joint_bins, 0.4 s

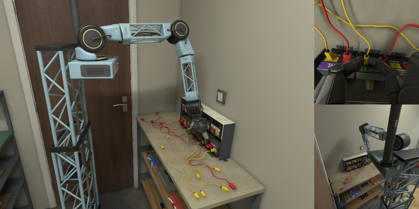R joints -19 81 -20 98 -45 -29 -44, 732 42 66, 35 12 -93, -32 95 0, 7, tips 0 -18 175, 30 123 159, 0 12 176, -30 126 155. Torso joints 955. Base. Camera 286 -1076 737, 11 94 -34, 99 -11 2

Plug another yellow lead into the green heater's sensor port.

125 127 126 134 133 123 124 0 128 128 128 128 128 128 128 128 128 128 128 128 128 128 128 128
